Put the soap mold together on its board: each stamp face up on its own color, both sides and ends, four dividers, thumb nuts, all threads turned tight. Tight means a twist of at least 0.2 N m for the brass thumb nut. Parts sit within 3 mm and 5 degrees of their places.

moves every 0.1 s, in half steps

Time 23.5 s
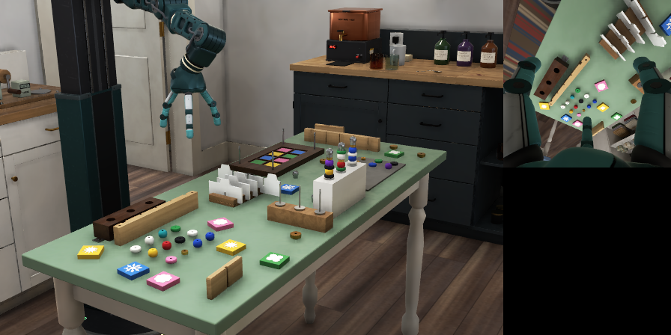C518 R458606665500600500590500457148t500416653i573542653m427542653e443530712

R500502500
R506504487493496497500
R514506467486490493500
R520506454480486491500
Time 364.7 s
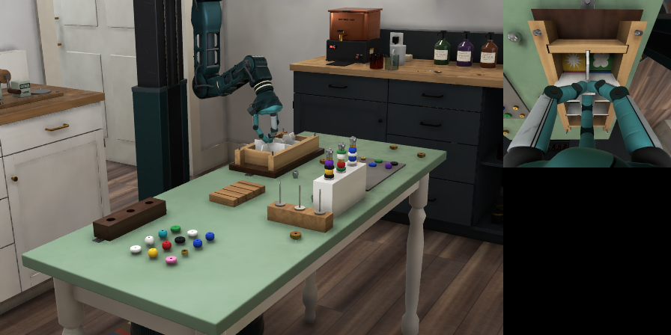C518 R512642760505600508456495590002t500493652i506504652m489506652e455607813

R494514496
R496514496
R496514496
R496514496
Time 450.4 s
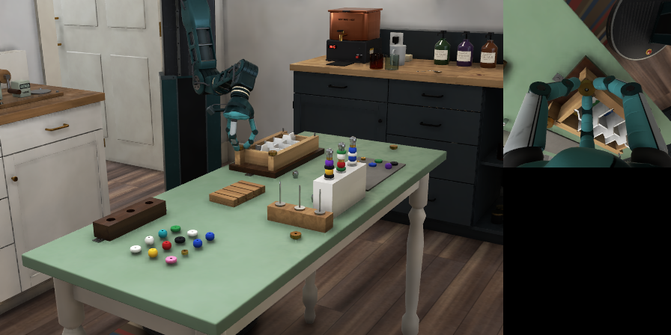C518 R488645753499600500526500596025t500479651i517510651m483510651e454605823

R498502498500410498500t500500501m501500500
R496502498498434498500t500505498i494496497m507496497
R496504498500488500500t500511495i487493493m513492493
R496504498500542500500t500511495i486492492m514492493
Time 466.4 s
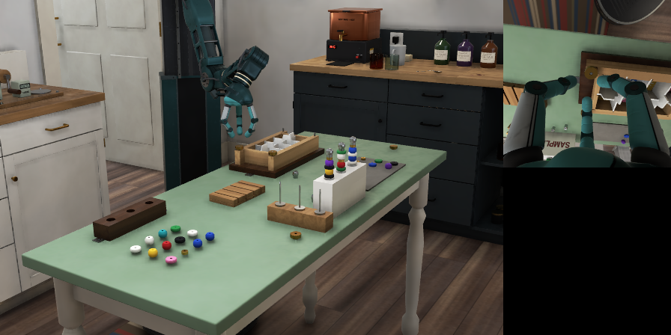C518 R489634751501600496585501552038t500473652i523514652m476514652e463600811

R498502498i501501500
hold
hold
B503500506
B509500516
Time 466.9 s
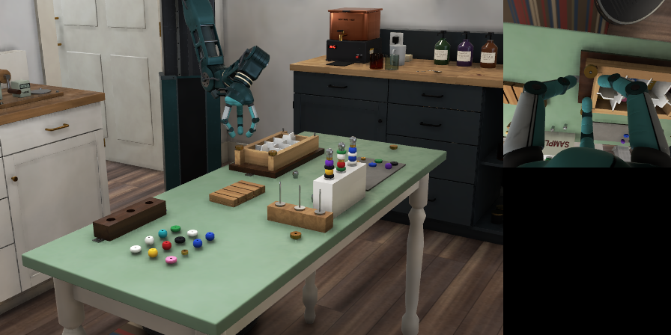C518 R490634751501600496585501552040t500472652i524514652m476514652e463600811

B515500529
R500504496 B521501540
B526501550
B530502557
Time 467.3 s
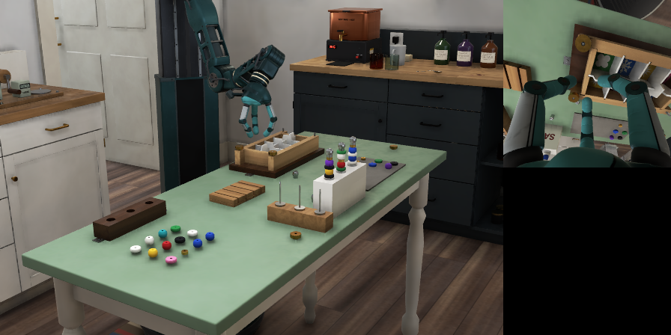C518 R506633749502600496577501563040t500472652i524514652m476514652e471600805

R505506495500498502500 B534502564
B537502570
B539503574
B541503578
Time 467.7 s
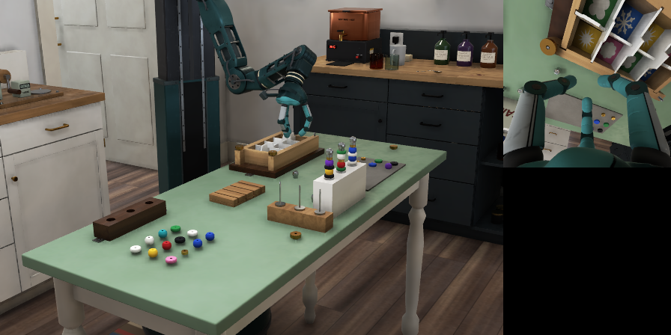C518 R531634750501600496563502578040t500472652i524514652m476514652e487600799

B541503576
B540503575
B538503573
B536502567
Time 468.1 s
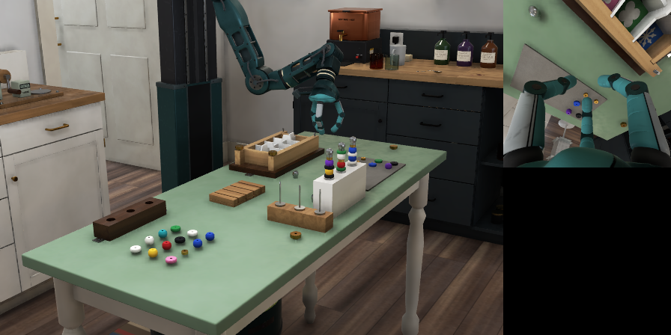C518 R561634758503600497541502591040t500472652i524514652m476514652e504600794

B533502560
B529502553
R496500499 B523501544
B518501533
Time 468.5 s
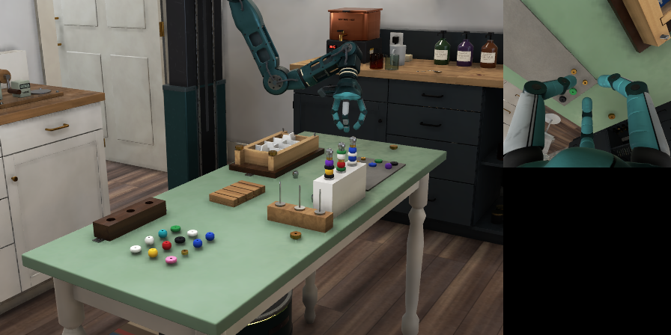C518 R580634767503600497527502596040t500472652i524514652m476514652e518600794

B512501523
R495500497 B506501512
R496502495
R497502497502502499500
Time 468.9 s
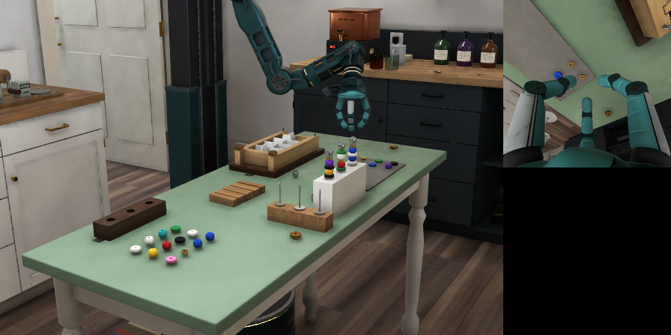C518 R583634769503600497524502597040t500472652i524514652m476514652e521600794

hold
hold
hold
R499500498 B500500500
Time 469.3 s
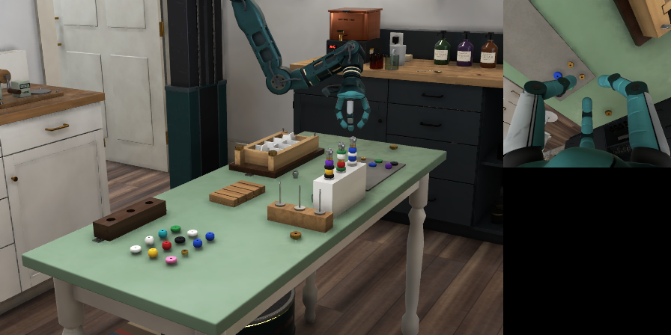C518 R582634769503600498525501597040t500472652i524514652m476514652e521600794

R500486497500498500500
R506474500499494498500
R524478516500478500500
R544490536501458502500
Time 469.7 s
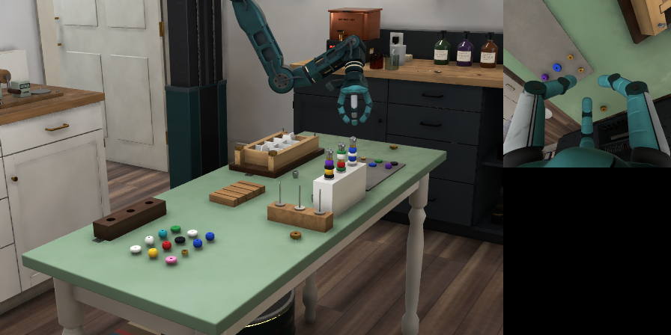C518 R586629772504600498513502599040t500472652i524514652m476514652e523599794

R563508549503442503500
R574522558503432503500
R578532560501428502500
R576538558500428500500
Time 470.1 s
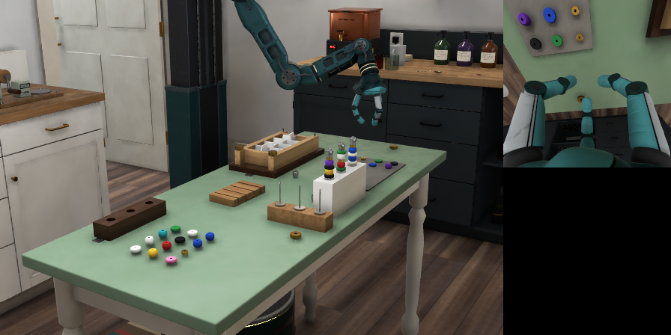C518 R602634785501600500463501593040t500472652i524514652m476514652e529597798

R575544557500432500500
R572550557501434502500
R566552552503438500500
R559552547502442499500
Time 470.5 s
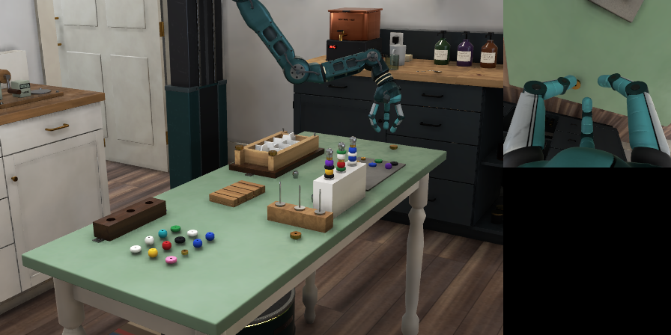C518 R618645797499600500424499565040t500472652i524514652m476514652e536593801

R548546538500452497500
R535536528500464497500
R519526516502478499500
R508518506502488499500
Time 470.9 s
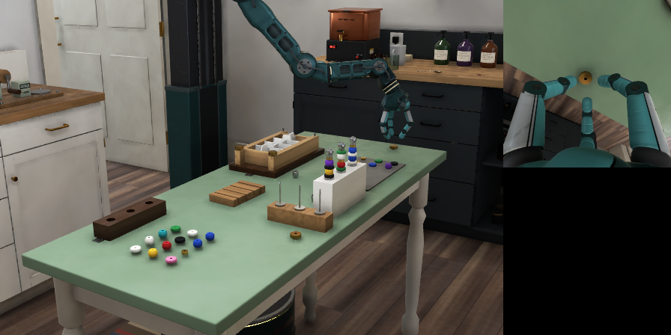C518 R626652803499600500410499545040t500472652i524514652m476514652e541589803

R500510500
hold
R496500495500500500500
hold
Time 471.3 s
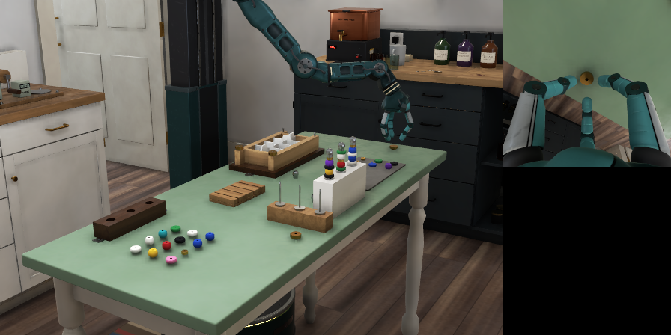C518 R626653803500600500410500543040t500472652i524514652m476514652e542588803

hold
hold
R495508497
R495518497
R496526495
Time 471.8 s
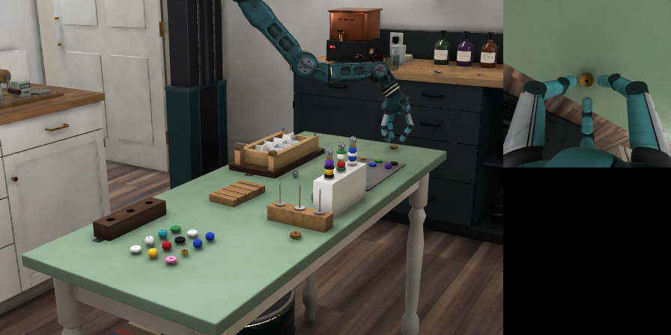C518 R626655803499600500410500543040t500472652i524514652m476514652e542588803

R497526497
R495524497
R492520497t500502500i498499500m502499500
R492514497t500504500i496498500m504498500
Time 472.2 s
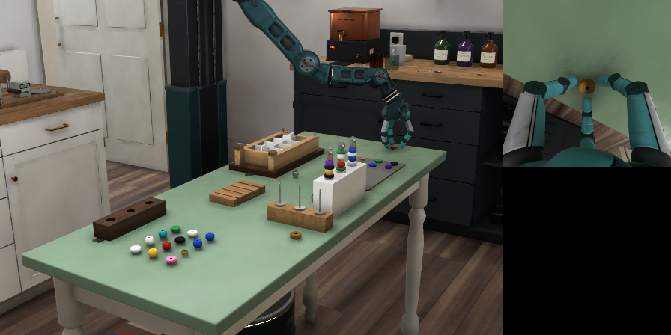C518 R626660803499600500410500543039t500472652i524514652m476514652e544587803

R495508497
Rt500504500i496498500m504498500
Rt500504500i496498500m504498500
Rt500504500i496498500
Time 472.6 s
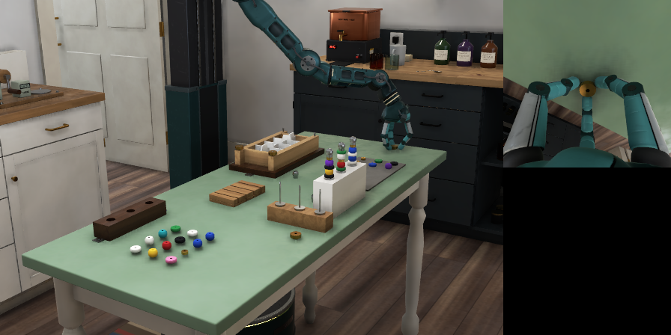C518 R626662803500600500410500543029t500477652i520511652m480511652e544586803

Rt500504500i496498500m504498500
Rt500504500i496498500m504498500
Rt500504500i496498500m499500500
Rt500501499i497498498m503498498
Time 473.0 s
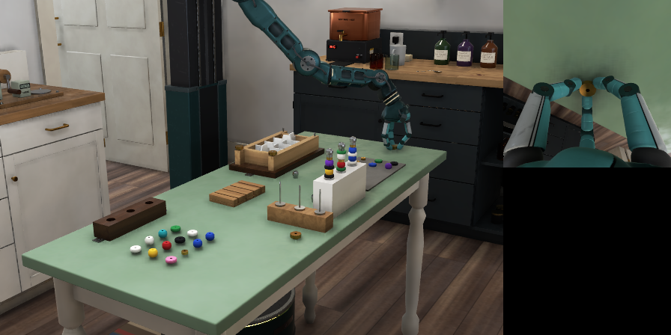C518 R626662803500600500410500543023t500481653i517510653m482511653e544586803

Rt500504497i493496496m507496496
R492496497t500505497i492496496m509495496
R495484497
R495466497m507496497
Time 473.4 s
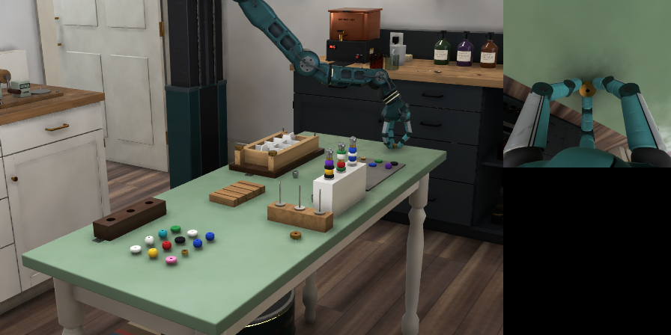C518 R626660803500600500410500543022t500481651i516509652m483510652e544587803

R495446497
R495430497
R497412497
R500402497500500500500t500505498i492495496m508495497
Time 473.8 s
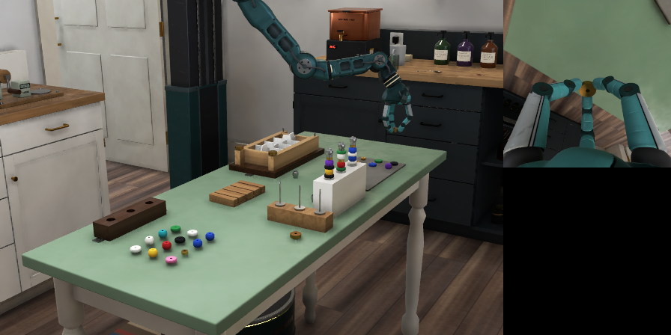C518 R626643803500600500410500543022t500481651i516509652m483510652e541588803

R499398498t500506498i491495496m509495496
R497400497t500507497i490494495m510494495
R497404497
R497414497
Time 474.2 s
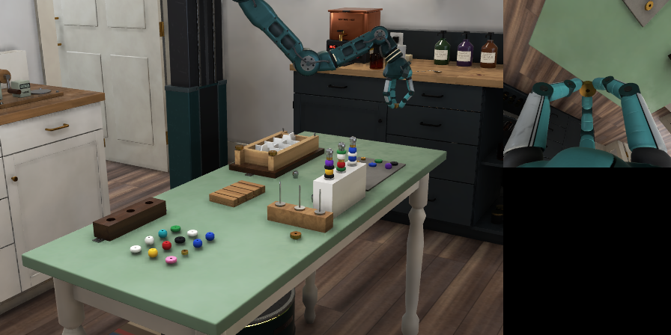C518 R626621803501600500410501543021t500482651i516509652m483510652e544586803

R497426497
R497444497
R499462496
R499476496
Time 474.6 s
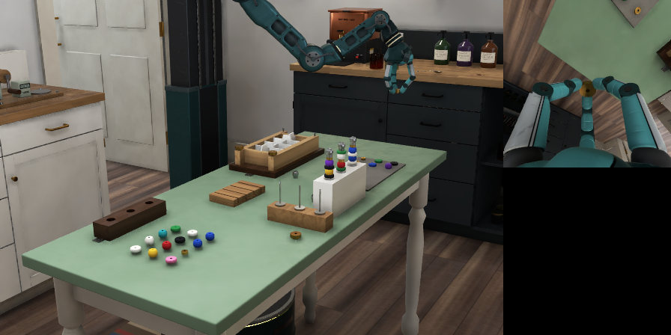C518 R626610803500600500410500543021t500482651i516509652m483510652e548582803

R497490497
hold
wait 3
R496500498
hold
